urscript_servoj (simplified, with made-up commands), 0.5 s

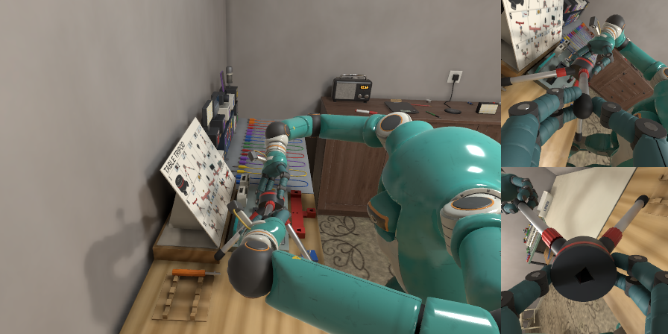R joints 75 63 -42 118 -71 45 -60, 446 8 255, 3 89 -45, 51 -40 -76, 56, tips 0 -39 145, 12 35 146, -12 34 146. L joints 94 97 -71 102 -9 65 -136, 457 197 328, -5 -93 -36, -78 -18 60, 9, tips 0 14 144, 12 -11 146, -12 -12 146. Torso joints 415. Base. Camera 453 751 747, 6 -88 -47, -100 -8 1
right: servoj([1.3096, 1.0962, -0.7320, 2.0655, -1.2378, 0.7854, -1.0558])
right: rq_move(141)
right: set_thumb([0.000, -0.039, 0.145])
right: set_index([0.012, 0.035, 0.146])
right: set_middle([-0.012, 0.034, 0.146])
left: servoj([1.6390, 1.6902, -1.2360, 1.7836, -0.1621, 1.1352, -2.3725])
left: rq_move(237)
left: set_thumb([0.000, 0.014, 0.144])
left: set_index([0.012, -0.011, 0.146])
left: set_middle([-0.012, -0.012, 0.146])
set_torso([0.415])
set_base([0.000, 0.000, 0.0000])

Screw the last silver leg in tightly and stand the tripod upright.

right: servoj([1.3068, 1.0988, -0.7291, 2.0669, -1.2351, 0.7834, -1.0563])
right: rq_move(172)
right: set_thumb([0.000, 0.000, 0.132])
right: set_index([0.012, 0.004, 0.136])
right: set_middle([-0.012, 0.003, 0.136])
left: servoj([1.5854, 1.6896, -1.1757, 1.7836, -0.1688, 1.1390, -2.6712])
left: rq_move(227)
left: set_thumb([0.000, 0.018, 0.145])
left: set_index([0.012, -0.015, 0.147])
left: set_middle([-0.012, -0.015, 0.146])
